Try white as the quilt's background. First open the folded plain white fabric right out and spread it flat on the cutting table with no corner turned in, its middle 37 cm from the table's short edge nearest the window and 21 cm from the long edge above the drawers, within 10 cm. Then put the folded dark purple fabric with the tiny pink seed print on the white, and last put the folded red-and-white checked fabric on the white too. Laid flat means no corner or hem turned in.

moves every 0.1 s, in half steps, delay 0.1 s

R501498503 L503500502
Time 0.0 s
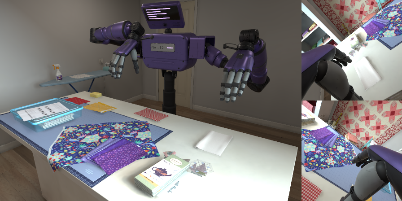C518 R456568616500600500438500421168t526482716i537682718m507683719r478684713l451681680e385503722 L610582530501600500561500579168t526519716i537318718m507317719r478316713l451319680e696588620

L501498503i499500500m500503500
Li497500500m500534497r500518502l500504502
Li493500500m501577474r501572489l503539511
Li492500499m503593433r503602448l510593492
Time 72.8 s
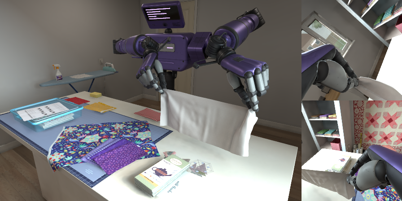C518 R515573523549579463439500421000t527582714i528606717m512579610r483575598l461573589e439524685 L605573452534591474477535591000t526433719i530409720m511421610r482425598l461427589e657483593

hold
hold
hold
L506496502500500500500
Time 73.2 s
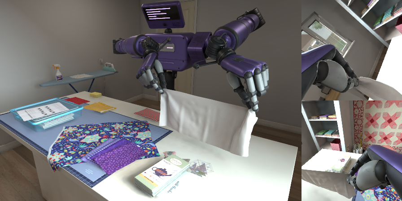C518 R515573523548579462439500421000t527582714i528606717m512579610r483575598l461573589e439524685 L605573452533591474477535591000t526433719i530409720m511421610r482425598l461427589e658484593

hold
hold
L508498503
hold
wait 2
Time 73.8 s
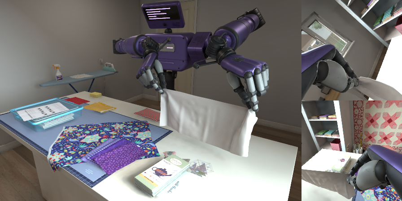C518 R515573523548579462439500421000t527582714i528606717m512579610r483575598l461573589e438524685 L605573452533591474477535591000t526433719i530409720m511421610r482425598l461427589e658484593

hold
R503502492494500494500 L510516492500498500500
R506504480490500489500 L512534482497494501500
R503510478488502485500 L510548478497494501500
R502510487490502486500 L505546484496494502500
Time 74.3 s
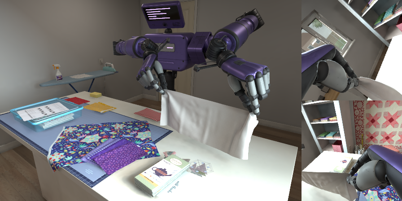C518 R516573520552575459439500421000t527582714i528606717m512579610r483575598l461573589e439526685 L606577449533591474474535590000t526433719i530409720m511421610r482425598l461427589e656485591

R493510507 L498534511
R487504527499500502500 L488524533
R482504538503500507500 L484520542
R480506537507500507500e484496506 L485522541
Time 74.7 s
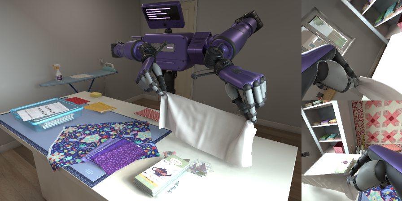C518 R514575521554572457438499421000t527582714i528606717m512579610r483575598l461573589e434531686 L603585452533591473472536589000t525433719i530409720m511421610r482425598l461427589e653487589

R481510536507500507500 L487526539
R483506534507498507500 L488524537
R491504525507498504500 L494512527
R493500510
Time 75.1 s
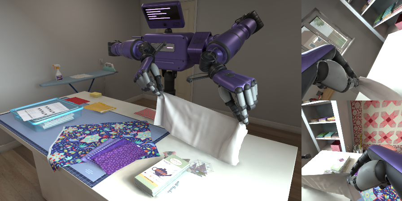C518 R510577528551576459438499422000t527582714i528606717m512579610r483575598l461573589e428528688 L599591460533590473472537589000t525433719i530409720m511421610r482425598l461427589e654488589

hold
hold
hold
hold
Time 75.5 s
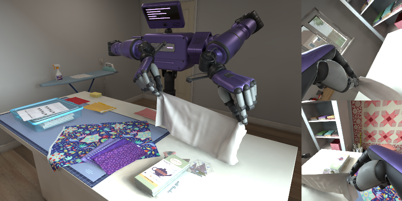C518 R510578528551577461438500421000t527582714i528606717m512579610r483575598l461573589e428528689 L599591460533591474472536589000t525433719i530409720m511421610r482425598l461427589e654487589

hold
hold
hold
hold
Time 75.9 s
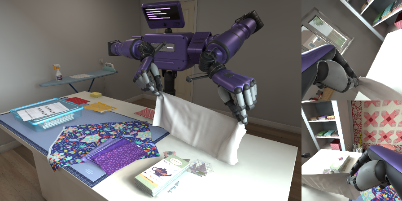C518 R510578528551577461438500421000t527582714i528606717m512579610r483575598l461573589e428528689 L599591460533591474472536589000t525433719i530409720m511421610r482425598l461427589e654487589

hold
hold
hold
hold
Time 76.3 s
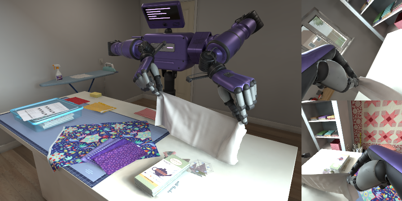C518 R510578528551577461439500421000t527582714i528606717m512579610r483575598l461573589e428528689 L599591460533591474472536589000t525433719i530409720m511421610r482425598l461427589e654487589

hold
hold
hold
hold
